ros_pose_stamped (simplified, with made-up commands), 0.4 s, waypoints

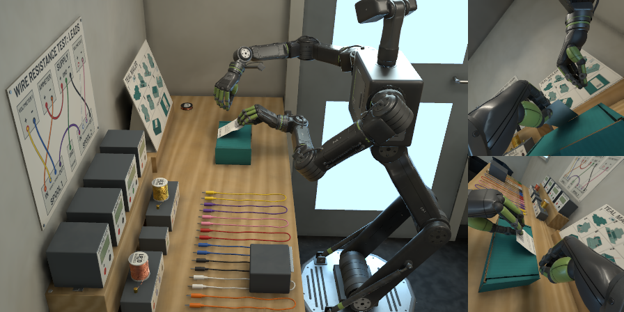R 563 -242 142, 10 18 -98, 50 84 21, 0, tips 15 42 124, 21 51 126, 4 49 125, -13 50 122, -27 53 109. L 505 -143 131, 91 4 -41, -41 1 -91, 0, tips 16 -43 123, 21 -53 126, 4 -53 125, -12 -49 120, -28 -50 109. Base. Camera 484 1606 1051, 2 -85 -53, -100 -3 0
right_pose: {position: {x: 0.5625, y: -0.2422, z: 0.1424}, orientation: {x: 0.264, y: 0.959, z: 0.102, w: 0.024}}
right_gripper: {position: 0.0000}
right_thumb: {thumb_x: 0.0149, thumb_y: 0.0416, thumb_z: 0.1239}
right_index: {index_x: 0.0213, index_y: 0.0514, index_z: 0.1256}
right_middle: {middle_x: 0.0040, middle_y: 0.0492, middle_z: 0.1247}
right_ring: {ring_x: -0.0125, ring_y: 0.0505, ring_z: 0.1219}
right_little: {little_x: -0.0274, little_y: 0.0528, little_z: 0.1091}
left_pose: {position: {x: 0.5045, y: -0.1426, z: 0.1311}, orientation: {x: -0.599, y: 0.589, z: -0.372, w: 0.396}}
left_gripper: {position: 0.0000}
left_thumb: {thumb_x: 0.0160, thumb_y: -0.0429, thumb_z: 0.1230}
left_index: {index_x: 0.0212, index_y: -0.0533, index_z: 0.1256}
left_middle: {middle_x: 0.0039, middle_y: -0.0535, middle_z: 0.1246}
left_ring: {ring_x: -0.0124, ring_y: -0.0490, ring_z: 0.1204}
left_little: {little_x: -0.0277, little_y: -0.0505, little_z: 0.1091}
base: {forward: 0.0000, left: 0.0000, turn_left: 0.000}

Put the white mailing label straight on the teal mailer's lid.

right_pose: {position: {x: 0.5627, y: -0.2438, z: 0.1420}, orientation: {x: 0.264, y: 0.959, z: 0.099, w: 0.026}}
right_thumb: {thumb_x: 0.0149, thumb_y: 0.0437, thumb_z: 0.1233}
right_index: {index_x: 0.0207, index_y: 0.0486, index_z: 0.1247}
right_middle: {middle_x: 0.0041, middle_y: 0.0486, middle_z: 0.1244}
right_ring: {ring_x: -0.0125, ring_y: 0.0510, ring_z: 0.1219}
right_little: {little_x: -0.0274, little_y: 0.0536, little_z: 0.1090}
left_pose: {position: {x: 0.4936, y: -0.1431, z: 0.1130}, orientation: {x: -0.585, y: 0.576, z: -0.391, w: 0.417}}
left_thumb: {thumb_x: 0.0187, thumb_y: -0.0553, thumb_z: 0.1179}
left_index: {index_x: 0.0202, index_y: -0.0430, index_z: 0.1216}
left_middle: {middle_x: 0.0043, middle_y: -0.0482, middle_z: 0.1219}
left_ring: {ring_x: -0.0124, ring_y: -0.0488, ring_z: 0.1203}
left_little: {little_x: -0.0278, little_y: -0.0504, little_z: 0.1091}
base: {forward: 0.0001, left: -0.0001, turn_left: 0.000}
